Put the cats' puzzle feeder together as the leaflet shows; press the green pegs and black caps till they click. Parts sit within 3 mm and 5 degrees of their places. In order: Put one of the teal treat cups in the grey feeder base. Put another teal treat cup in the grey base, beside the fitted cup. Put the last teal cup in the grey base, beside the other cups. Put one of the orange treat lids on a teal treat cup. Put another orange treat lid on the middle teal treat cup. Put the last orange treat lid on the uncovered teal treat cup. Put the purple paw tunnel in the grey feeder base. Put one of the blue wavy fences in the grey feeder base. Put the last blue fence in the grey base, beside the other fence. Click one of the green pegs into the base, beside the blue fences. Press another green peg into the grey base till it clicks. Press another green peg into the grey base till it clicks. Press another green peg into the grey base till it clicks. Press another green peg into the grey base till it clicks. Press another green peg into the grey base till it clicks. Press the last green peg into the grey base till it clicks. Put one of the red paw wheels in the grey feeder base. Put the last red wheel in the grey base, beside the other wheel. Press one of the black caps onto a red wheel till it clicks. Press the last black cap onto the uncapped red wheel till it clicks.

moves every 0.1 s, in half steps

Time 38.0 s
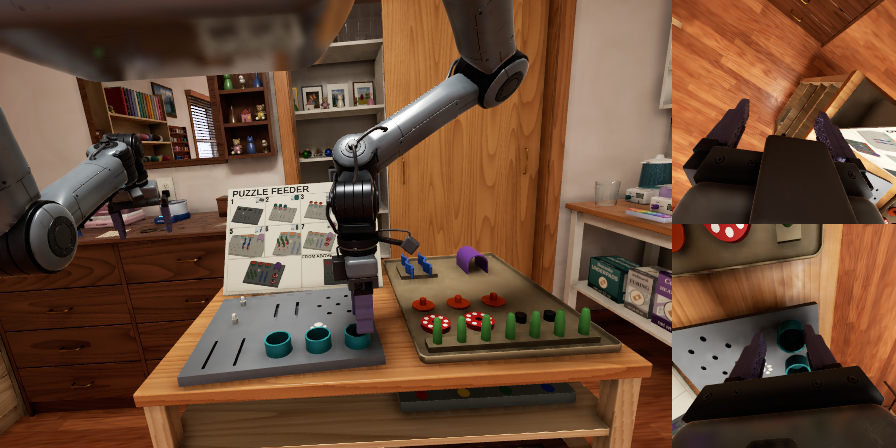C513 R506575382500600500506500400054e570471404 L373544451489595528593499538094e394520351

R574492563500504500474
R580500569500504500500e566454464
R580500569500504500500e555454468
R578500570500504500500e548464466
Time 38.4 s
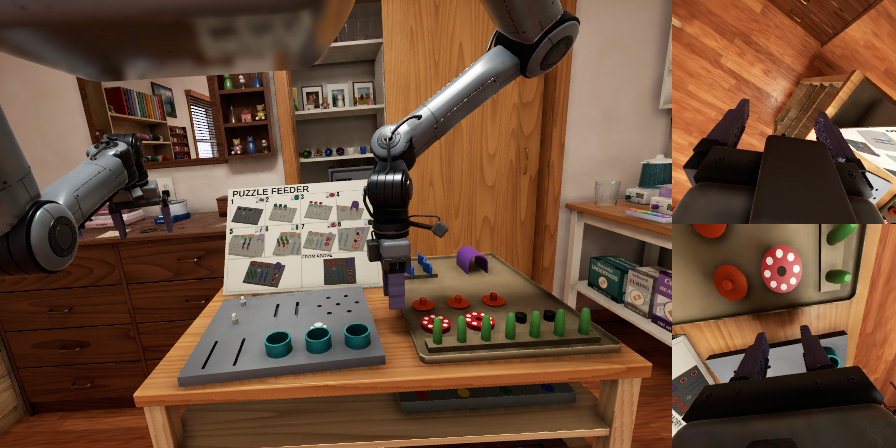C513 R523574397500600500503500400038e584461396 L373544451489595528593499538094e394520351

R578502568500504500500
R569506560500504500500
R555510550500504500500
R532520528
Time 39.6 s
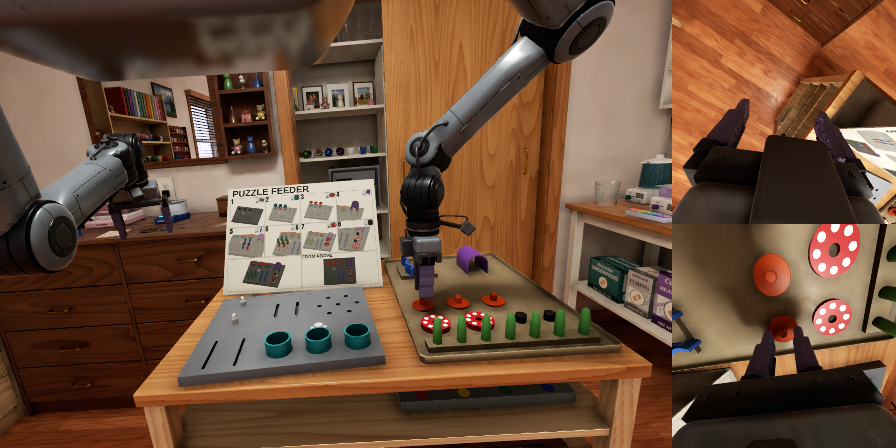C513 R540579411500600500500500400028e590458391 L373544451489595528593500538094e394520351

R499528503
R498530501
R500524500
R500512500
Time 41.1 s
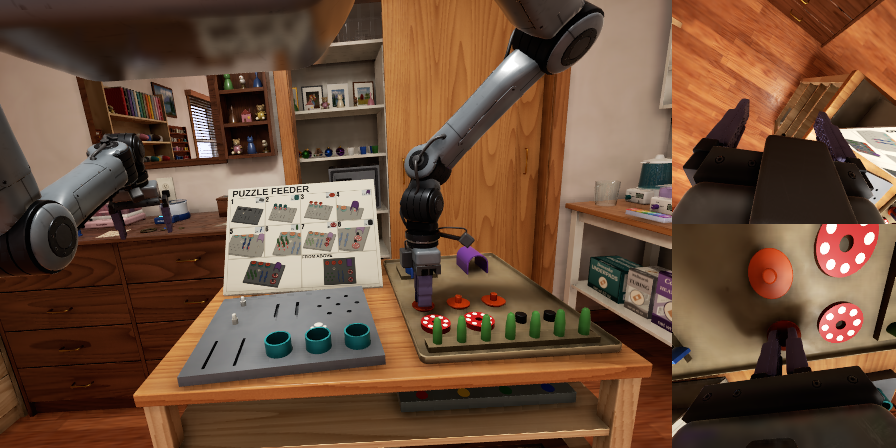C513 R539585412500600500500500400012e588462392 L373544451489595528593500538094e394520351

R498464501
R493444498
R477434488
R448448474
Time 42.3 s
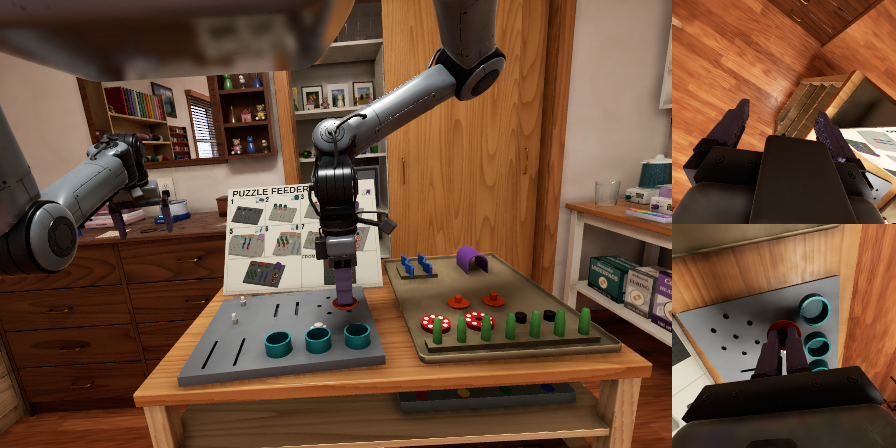C513 R494570390500600500504500400012e561468410 L373544451489595528593500538094e394520351

R404500455e389532527
R406500454500498500500e386530519
R408502455e392530509
R418504459498498501500e403526499
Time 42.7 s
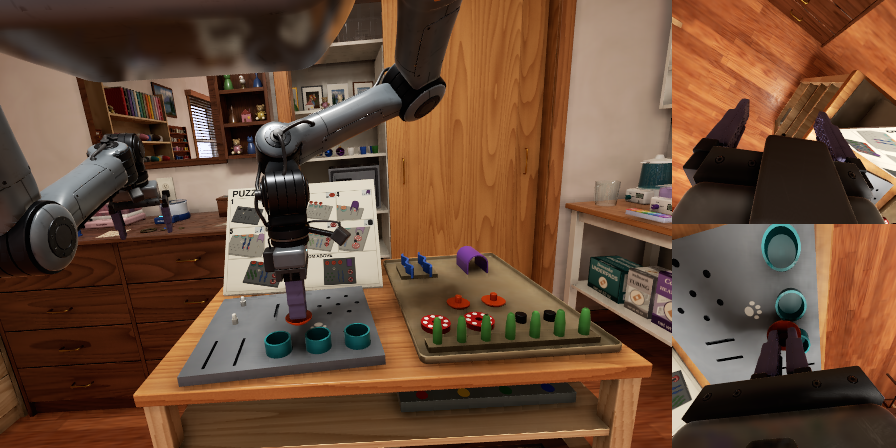C513 R474570380500600500506500400012e537475414 L373544451489596528593500538094e394520351

R433508467e414510500
R462518480500498500500e440498502
R487524493e475500500
R500516500
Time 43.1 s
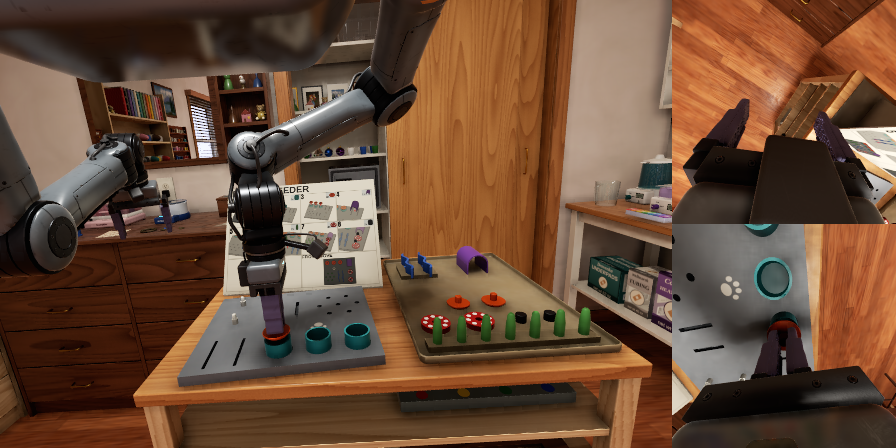C513 R467574376500600500507500400012e523476414 L373544451489595528593500538094e394520351

hold
R500500500
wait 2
R500502500
R500506500
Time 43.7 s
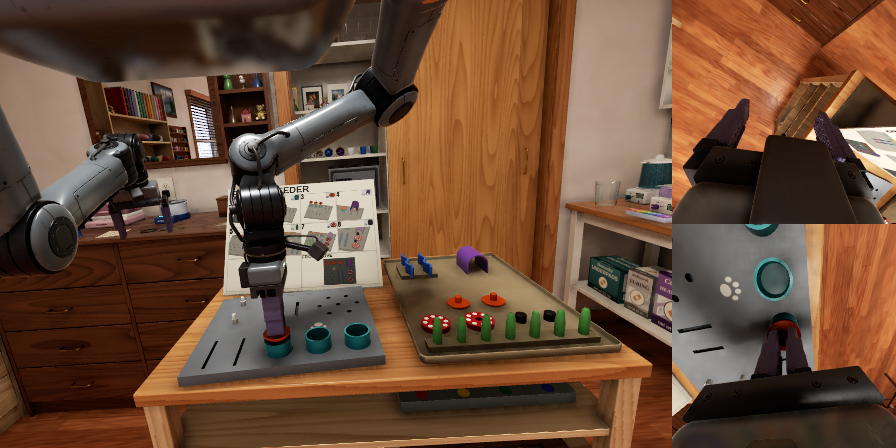C513 R467575376500600500507500400012e524477414 L373544451489595528593500538094e394520351

R500508500
R500510500
R500512500
R500508500
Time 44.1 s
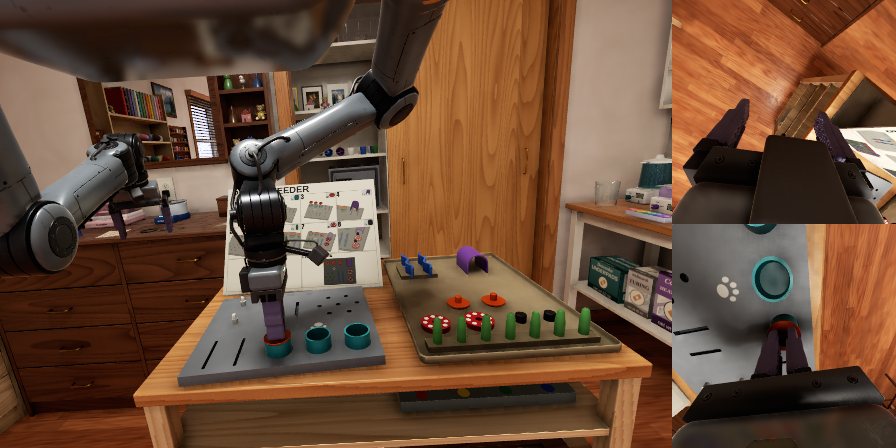C513 R467577376500600500507500400012e524478413 L373544451489595528593500538094e394520351

hold
hold
R500502500500500500510
hold
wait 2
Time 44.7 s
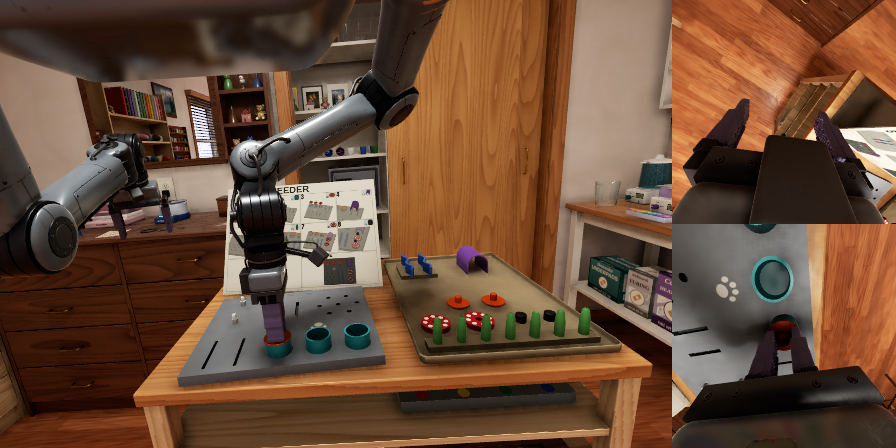C513 R467577376500600500507500400022e524478413 L373544451489595528593500538094e394520351

R500502500
hold
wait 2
R500482500
R505464503
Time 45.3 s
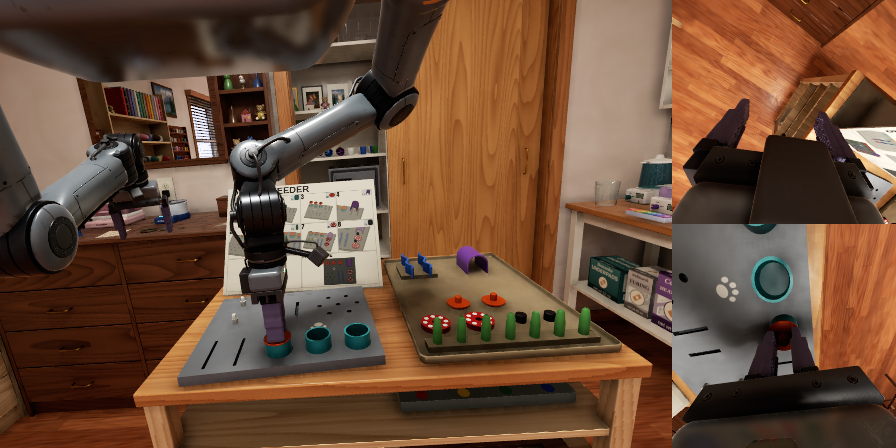C513 R466576376500600500507500400022e524477413 L373544451489595528593500538094e394520351

R529458512
R555464521500502500500
R581478531e587464508
R597494537500502500506e609464499
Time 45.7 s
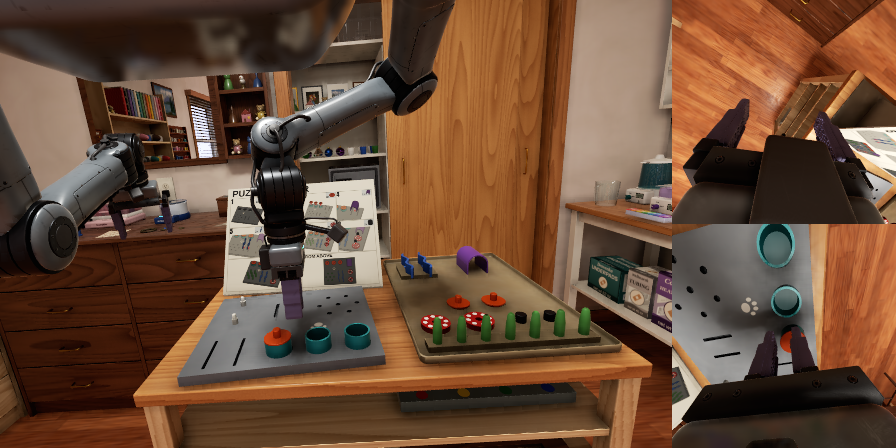C513 R478568380500600500506500400022e536471416 L373544451489595528593499538094e394520351

R602500539e618466488
R602500539500502500500e619466477
R601500540500502500500e615466466
R602500539500502500500e612462456
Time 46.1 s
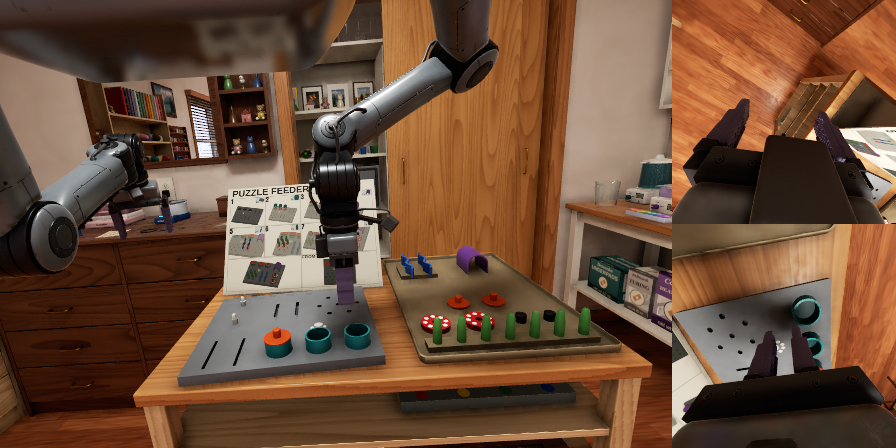C513 R500568389500600500504500400029e562463411 L373544451489595528593499538094e394520351

R602500537500502500500
R602500539500504500500
R602502539e596482424
R602500539
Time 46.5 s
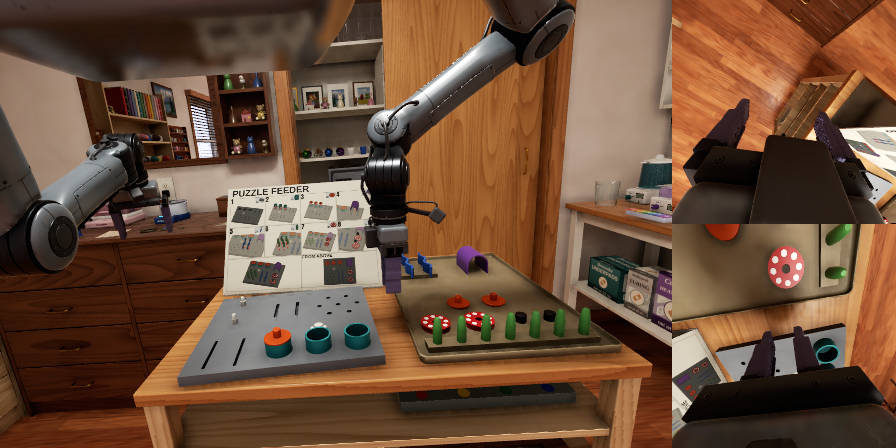C513 R523568398500600500502500400028e585456397 L373544451489595528593499538094e394520351

R602500537500502500500
R601500540
R602502539500504500500
R598508538
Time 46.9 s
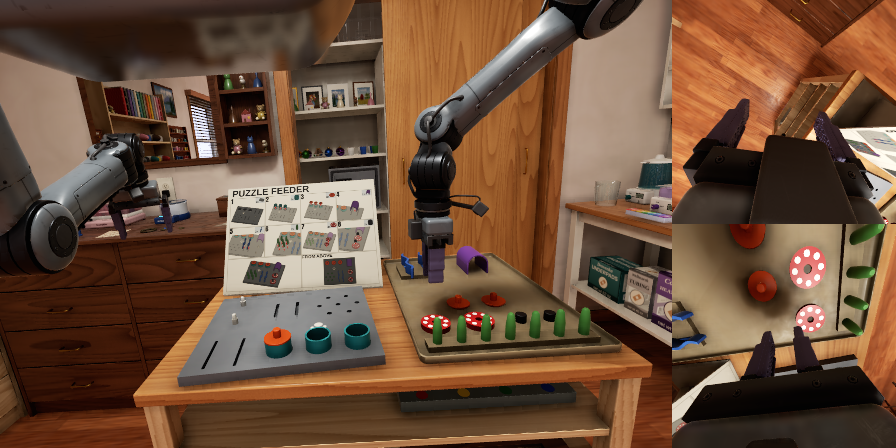C513 R546568406499600500500500400028e598451382 L373544451489595528593499538094e394520351

R577528530
R552548519
R526548509
R508536504
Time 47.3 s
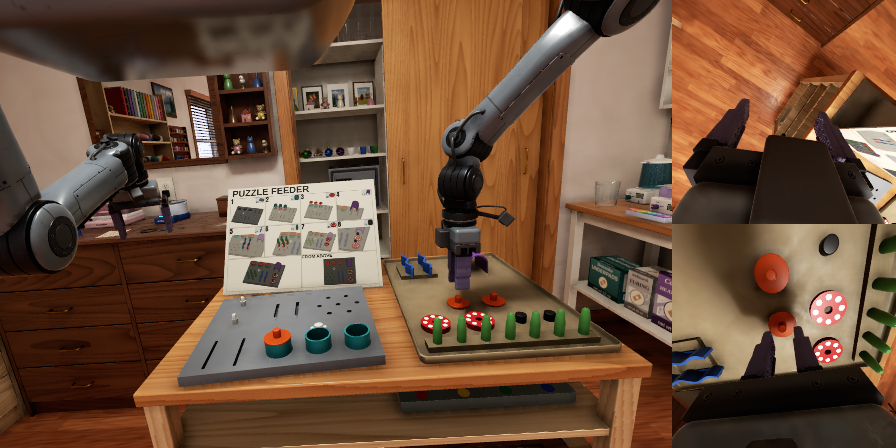C513 R558577411499600500500500400028e600453379 L373544451489595528593500538094e394520351

R500518500
hold
R500500500
hold
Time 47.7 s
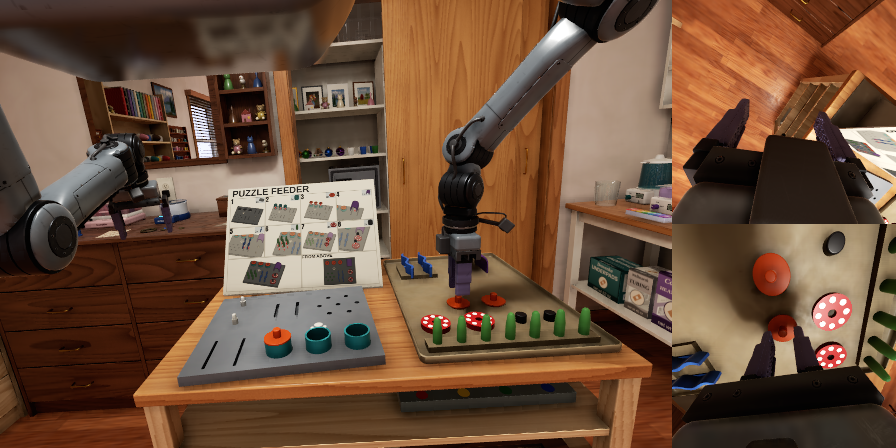C513 R558579411500600500500500400028e599454380 L373544451489595528593500538094e394520351

hold
hold
R500514500
R499528503
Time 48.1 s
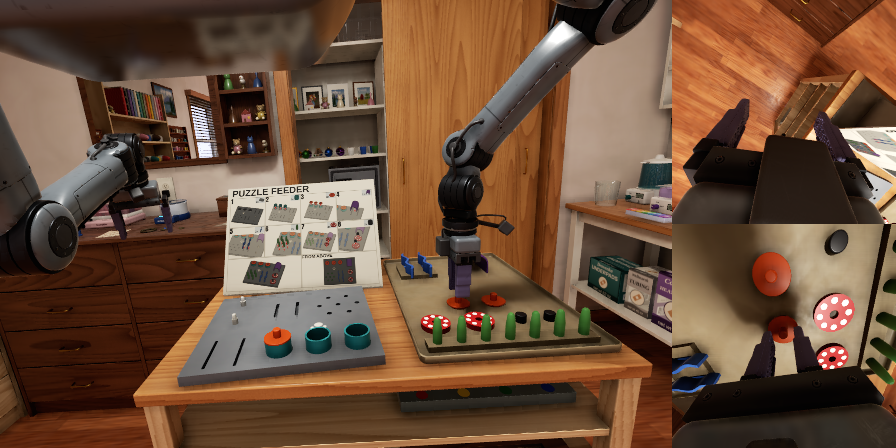C513 R558581411500600500500500400028e598455381 L373544451489595528593499538094e394520351

R499530503
R500524500
hold
R500504500
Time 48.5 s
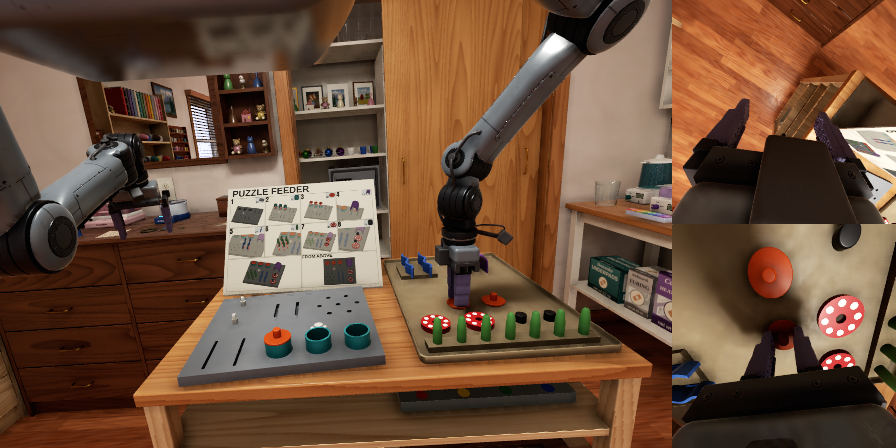C513 R558585412499600500500500400028e596458383 L373544451489595528593500538094e394520351

R503500501499500498479
hold
R500500500
hold
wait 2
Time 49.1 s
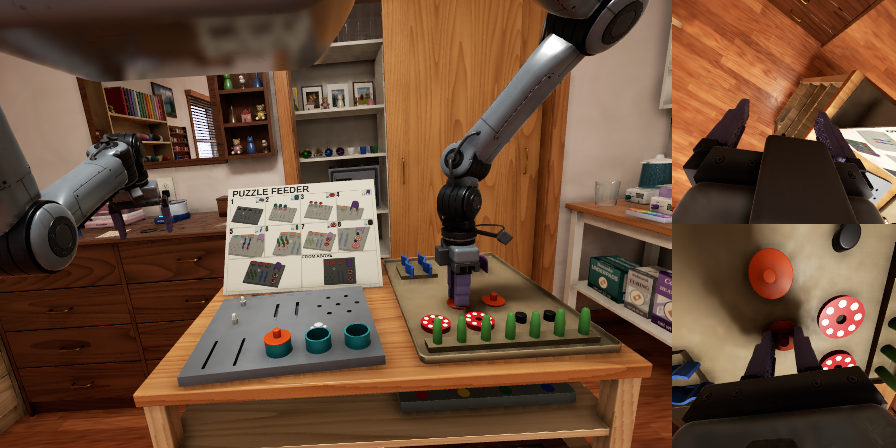C513 R558585412500600500500500400028e596458383 L373544451489595528593500538094e394520351

hold
hold
hold
hold
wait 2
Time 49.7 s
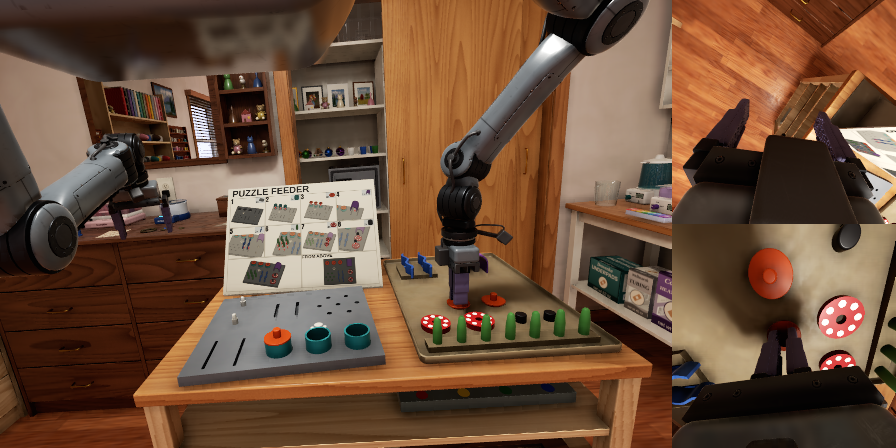C513 R558585412500600500500500400012e596458383 L373544451489595528593500538094e394520351

R500482500
R498462501
R491442497
R476434489
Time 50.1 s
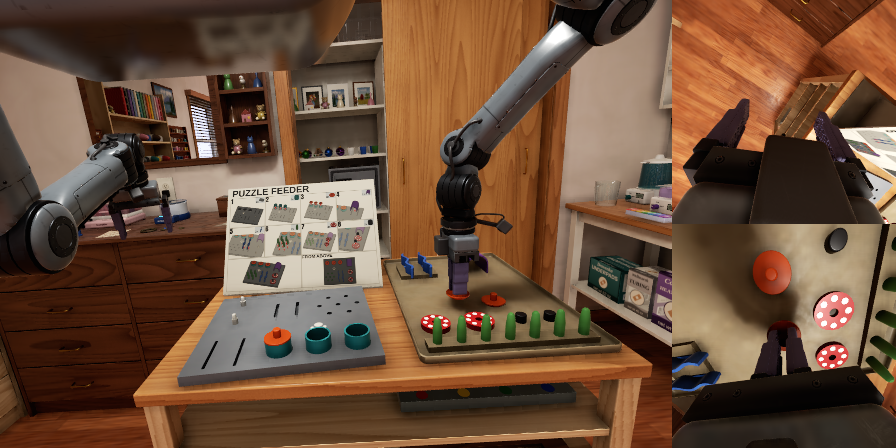C513 R557578411500600500500500400012e599454380 L373544451489595528593499538094e394520351

R446448475
R419472463500498500500
R405490457500496500500
R402498455
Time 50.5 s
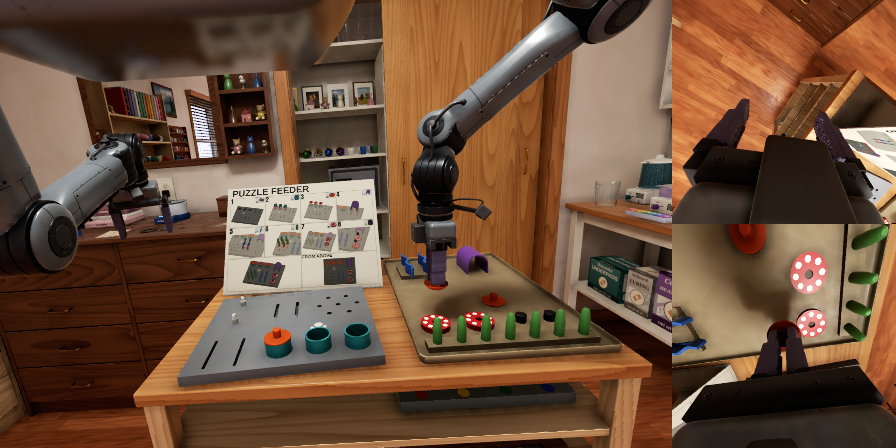C513 R542570404500600500501500400012e597455383 L373544451489595528593500538094e394520351

R404500455500498500500e453526557
R405500457500496500500e444526562
R405500457e434536558
R404500455498498501500e424540557
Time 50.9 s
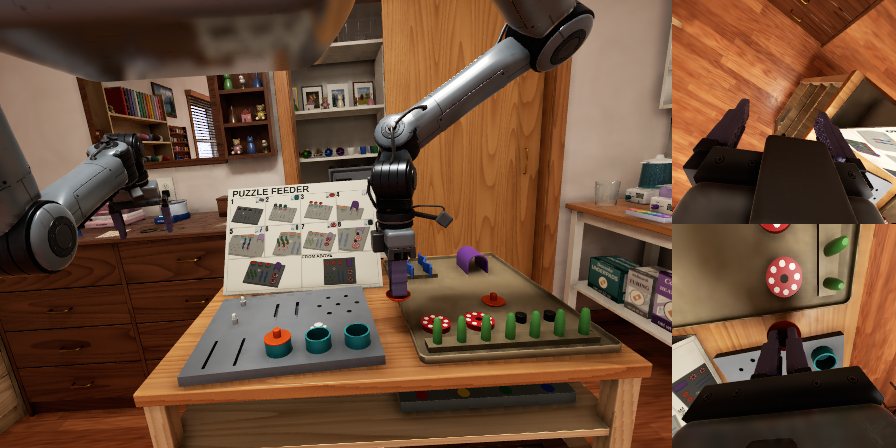C513 R520570394500600500503500400012e584462396 L373544451489595528593500538094e394520351

R404500455e413540557
R405500457500496500500e403542551
R404500455e395540546
R407502456500498500500e390540537
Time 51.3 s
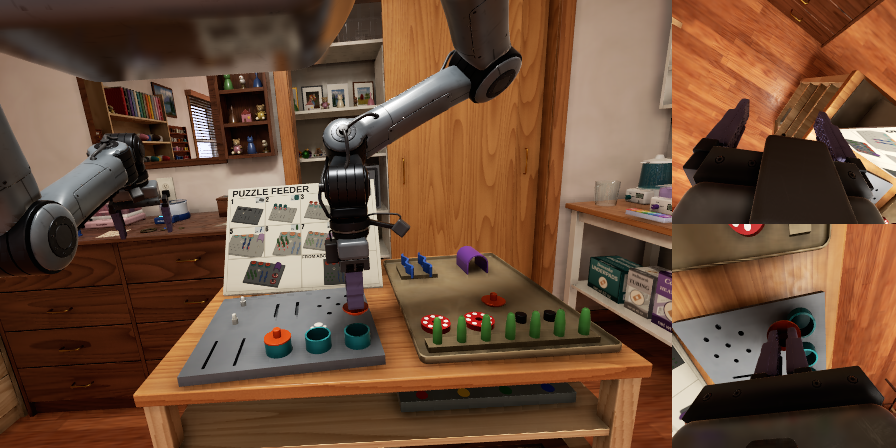C513 R499570384500600500505500400012e563471407 L373544451489595528593500538094e394520351

R417504461500498500500e399536525
R432510469
R461518483
R487524492
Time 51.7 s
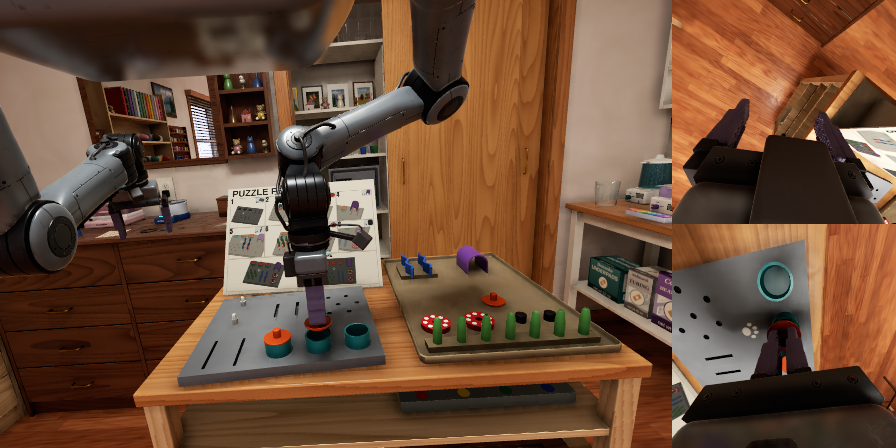C513 R484573377500600500506500400012e545478411 L373544451489595528593500538094e394520351

R499516498
R500506500
hold
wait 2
R500502500
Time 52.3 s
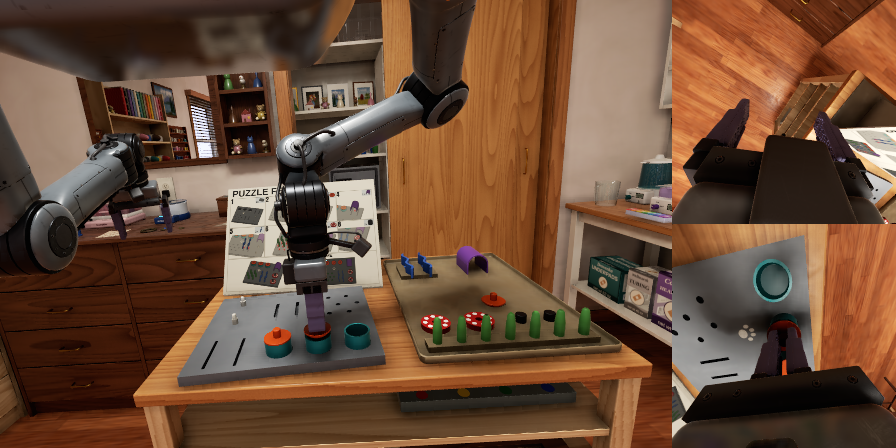C513 R484575377500600500506500400012e545479410 L373544451489595528593500538094e394520351

R500504500
R500508500
R500510500
R500510500
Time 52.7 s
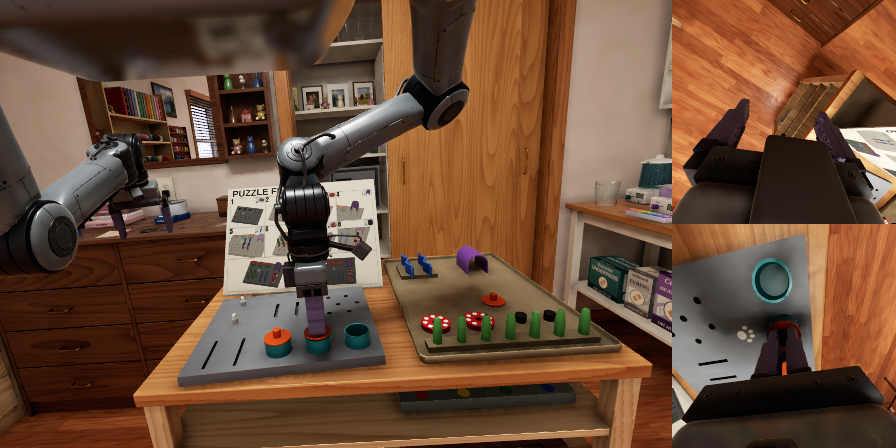C513 R484576377500600500506500400012e545480410 L373544451489595528593500538094e394520351

R501508502
hold
hold
R500500500
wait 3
R500500500500500500510
hold
hold
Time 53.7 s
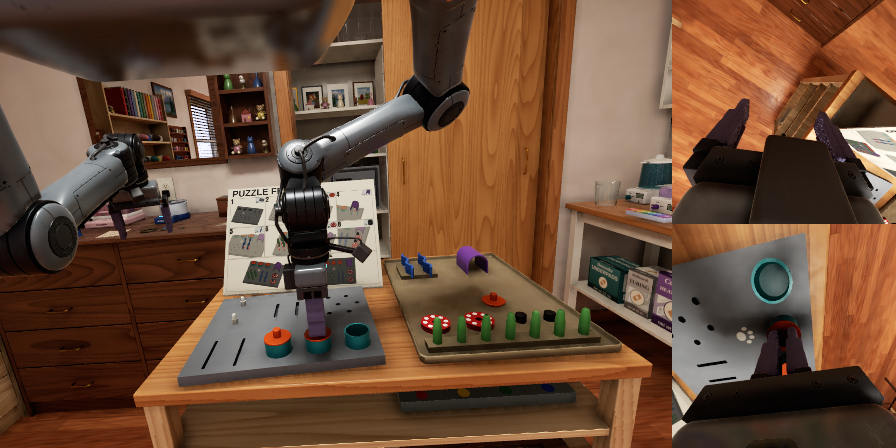C513 R484577377500600500506500400012e546480409 L373544451489595528593500538094e394520351

hold
hold
hold
hold
hold
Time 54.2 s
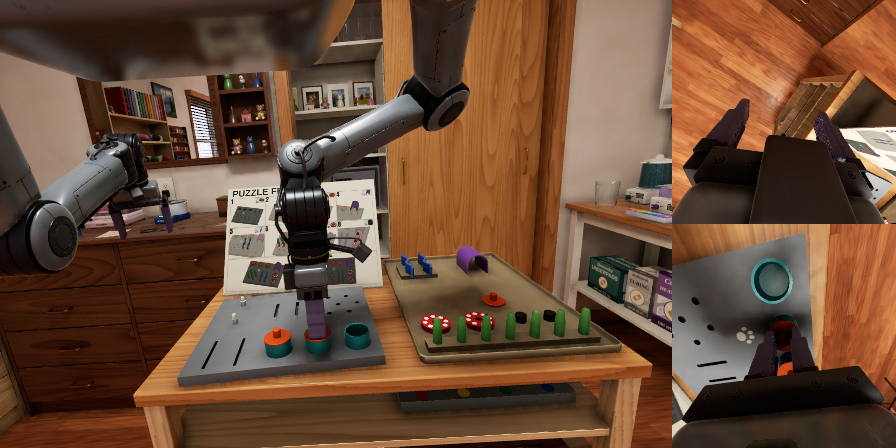C513 R484577377500600500506500400022e546480409 L373544451489595528593500538094e394520351

R500484500
R505466503
R529460512
R557464522
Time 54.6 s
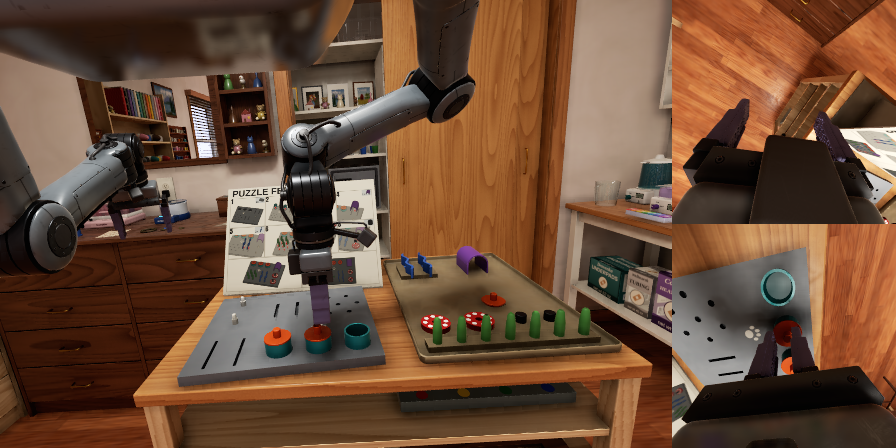C513 R488570379500600500506500400022e549477410 L373544451489595528593500538094e394520351

R583478531500502500500
R599494534500502500506e615456466
R604500537500502500500e615454453
R602500537500502500500e612456442
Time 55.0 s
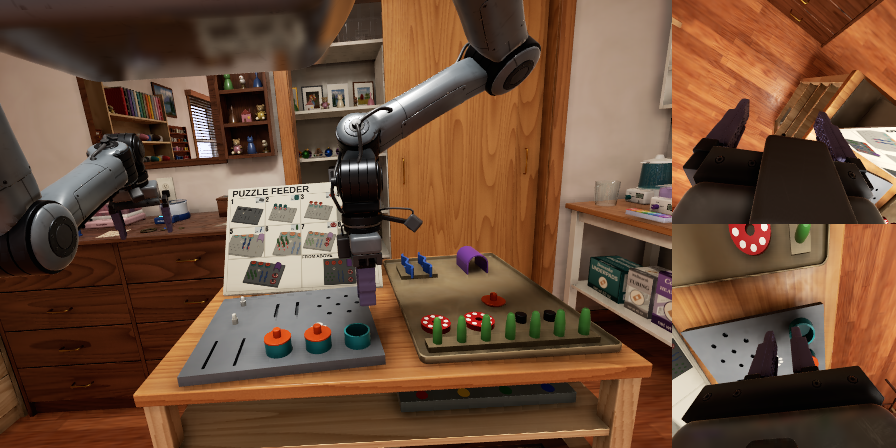C513 R510568387500600500505500400022e572467404 L373544451489595528593499538094e394520351

R604500537500502500500e602456432
R604500537500502500500e593454429
R604500539500502500500e578458427
R604502539500502500500e565464427
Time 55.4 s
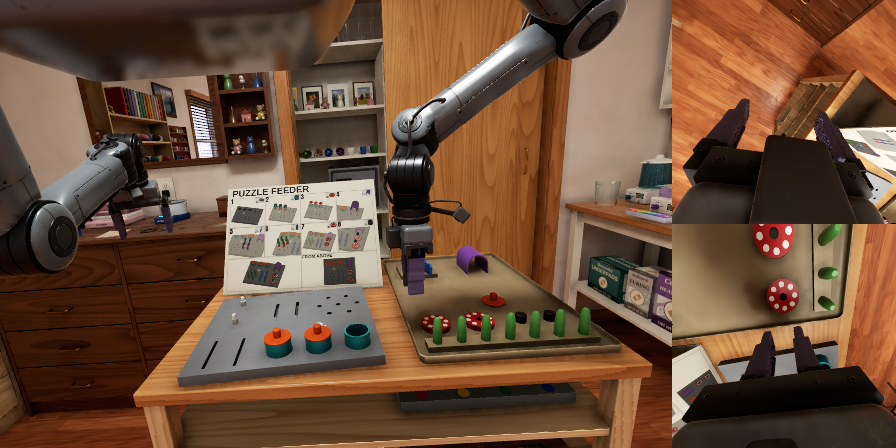C513 R533568395500600500503500400028e593458388 L373544451489595528593499538094e394520351

R602500537500502500500e554468431
R602500537500502500500e545470436
R602500539500502500500
R604500539500504500500
